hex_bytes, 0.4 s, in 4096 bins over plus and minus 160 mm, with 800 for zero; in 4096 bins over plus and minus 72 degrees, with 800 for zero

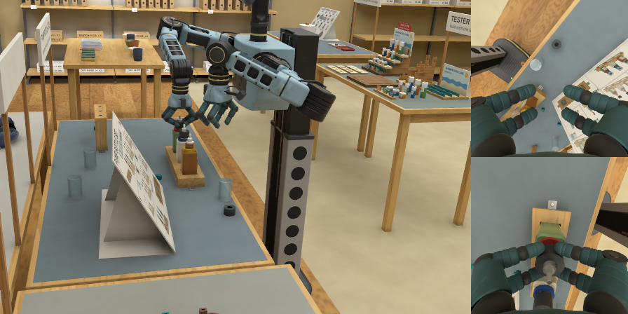R -176 605 1874, 0 100 0, 93 0 36, 11, tips 19 -13 108, 19 14 108, -19 14 108, -19 -13 108. L -31 479 1504, 0 100 0, -56 0 -83, 33, tips 19 25 109, 19 -25 109, -19 -24 109, -19 25 109. Base. Camera 728, 2 35 94, 100 -5 0

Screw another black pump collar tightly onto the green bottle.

8017FC80C801801D74FFF800800800800800800800800800800800800800800800800800800B33800800800800800800800800800800800800800800800
